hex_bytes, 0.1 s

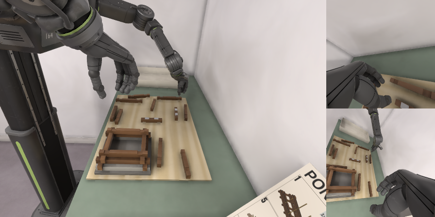R -92 159 323, 0 100 0, 61 0 79, 28, tips 12 19 105, 17 60 106, 3 60 105, -11 60 103, -23 62 91. L 133 419 872, -2 100 -2, -62 -3 -79, 27, tips 13 -19 105, 17 -59 106, 3 -59 105, -10 -59 102, -23 -62 91. Base. Camera 556, 4 52 85, 100 -8 0

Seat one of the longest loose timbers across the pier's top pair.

800800800800800800A5F80080080080080080080080080080080080080080080073871F89180980967EA80800800800800800800800800800800800800800800800800800800
